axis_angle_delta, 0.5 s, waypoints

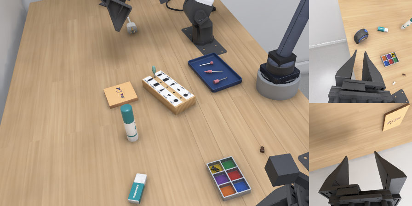R 317 -310 129, 58 5 -81, 11 98 14, 75. L 311 346 136, 64 -34 -69, -51 -86 -5, 22. Camera 445 510 540, -18 -73 -66, -94 33 -11

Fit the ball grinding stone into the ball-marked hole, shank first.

right position: -0.8 -5.7 0.0; rotation: 0.00 0.00 -1.00 12.9
left position: 5.0 -8.0 2.0; rotation: 0.35 0.14 -0.93 27.8
